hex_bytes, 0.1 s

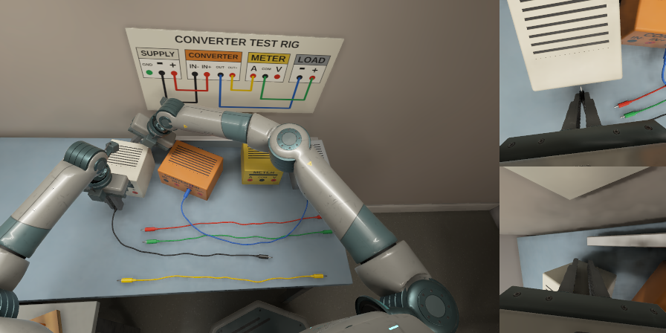R -297 880 566, -58 81 4, 80 58 -13, 23. L -313 888 372, 0 100 0, 99 0 -13, 10. Base. Camera 931, 9 85 51, 99 -10 0

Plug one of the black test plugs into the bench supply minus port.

7F57FE7FA800800800D178457FC7F8800800800FF7800800800
